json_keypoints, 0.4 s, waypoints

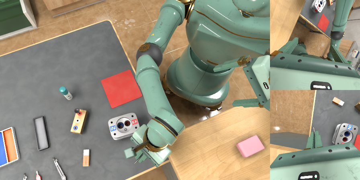R 775 -126 932, 38 -14 -91, -34 -94 0, 4. L 506 15 1094, 6 -58 -82, -36 -77 52, 110. Camera 825 -113 1633, -33 -18 -93, -44 90 -1
{"right": {"points": [729.0, -110.0, 1041.7, 778.7, -115.1, 931.9, 770.5, -137.6, 931.9]}, "left": {"points": [499.0, 84.3, 1192.3, 482.6, -35.2, 1128.4, 528.9, 65.5, 1060.5]}}

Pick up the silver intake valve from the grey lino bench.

{"right": {"points": [701.5, -74.4, 1073.2, 751.0, -71.2, 963.4, 748.2, -91.2, 963.5]}, "left": {"points": [498.9, 84.2, 1192.2, 482.5, -35.3, 1128.3, 528.9, 65.5, 1060.4]}}
